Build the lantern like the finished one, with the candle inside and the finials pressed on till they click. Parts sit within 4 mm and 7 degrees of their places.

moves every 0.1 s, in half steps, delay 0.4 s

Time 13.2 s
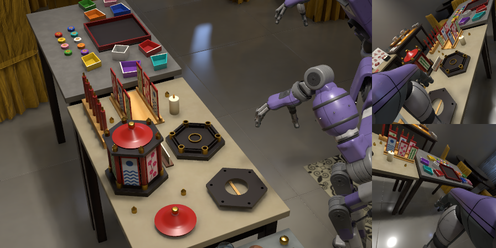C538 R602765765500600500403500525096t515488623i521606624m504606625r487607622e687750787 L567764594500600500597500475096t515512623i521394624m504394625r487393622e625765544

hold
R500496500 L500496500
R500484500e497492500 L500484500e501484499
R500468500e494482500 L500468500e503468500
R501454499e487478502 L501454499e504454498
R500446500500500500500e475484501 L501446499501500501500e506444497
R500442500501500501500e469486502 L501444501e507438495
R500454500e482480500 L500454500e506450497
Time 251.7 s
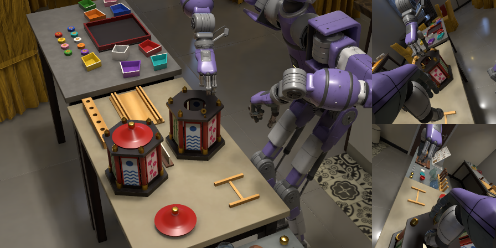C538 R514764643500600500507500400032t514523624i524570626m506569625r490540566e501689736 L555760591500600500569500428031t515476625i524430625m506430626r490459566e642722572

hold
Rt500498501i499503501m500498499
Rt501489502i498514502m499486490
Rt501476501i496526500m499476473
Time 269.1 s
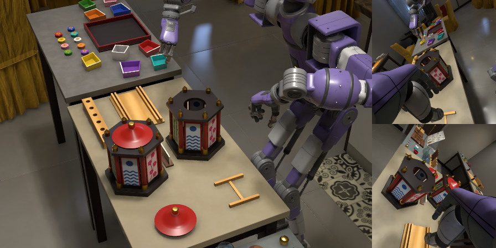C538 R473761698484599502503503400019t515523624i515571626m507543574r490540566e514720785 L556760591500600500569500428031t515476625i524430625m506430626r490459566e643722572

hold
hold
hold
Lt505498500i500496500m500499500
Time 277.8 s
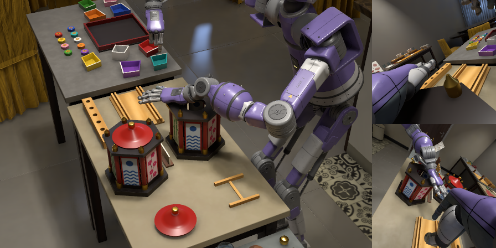C538 R467760710500600500507500400018t520526625i515573626m506543575r490540566e514720785 L475794655475593527594530484029t556396574i527357597m504347602r483356598e566757588

Rt487523481i504508491m503522486
Rt494507495m502508492
Rt496502500m500506493r500503497
Rt497501501 L501516499
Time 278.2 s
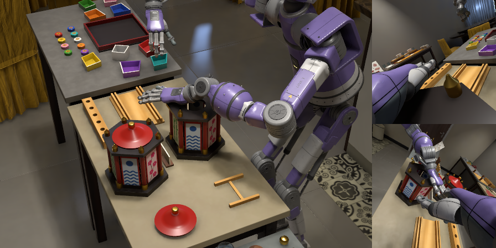C538 R467760710500600500507500400034t569589585i523638603m502638616r483619616e514720785 L475794655475593527594530484029t556396574i527357597m504347602r483356598e566757588

L501496499
Rm500501499 L509466487504502498500
L520436469500506500500e518450462
R506502487499502499500 L535434446496510502500e536436449
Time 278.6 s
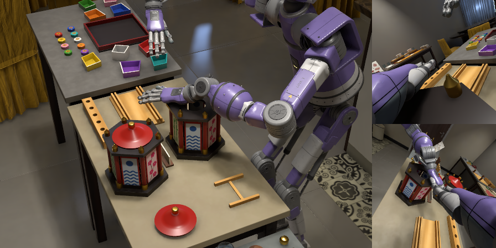C538 R467760710500600500507500400029t557603574i526643597m504652603r483644598e514720785 L475794655475593527594530484029t556396574i527357597m504347602r483356598e566757588

R511510467496504499500 L550456424493514499500
R517518440494508497500 L555474412490516496500
R523524418491510498500 L556478411490516496500
R526526408490512496500e479502476 L555476412490516496500
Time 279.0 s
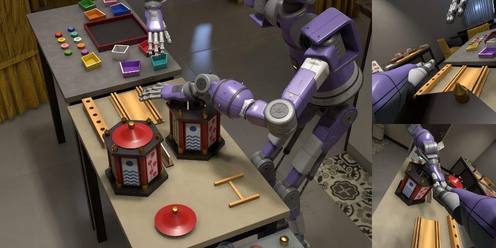C538 R467760710500600500507500400029t555604575i526643597m504653602r483644598e514720785 L478785651476593527594529482029t556396574i527357597m505347602r483356598e570748581

R529528405488514495500e476502470 L556476411488516495500
R529528402488514495500e474506466 L556476411488516495500
R529528402488512495500e469508456 L556478411488516495500
R529528402488512495500e469508453 L555478409490516493500
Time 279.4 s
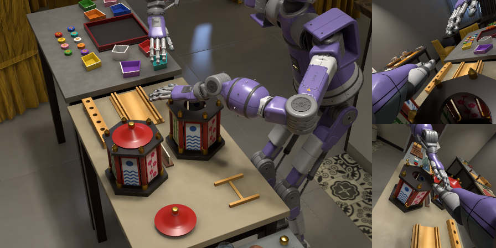C538 R470763699501600496502496400029t555604575i526643597m504653602r483644598e512721782 L488779635480595523592526471029t556396574i527357597m505347602r483356598e581740573

R529528402488512495500e469508448 L556480411490516493500
R529528402488512495500e470508443 L554474411491516495500
R529528402488514495500e470508435 L555476409491516495500
R528530404488514495500e472510432 L555478409490516493500
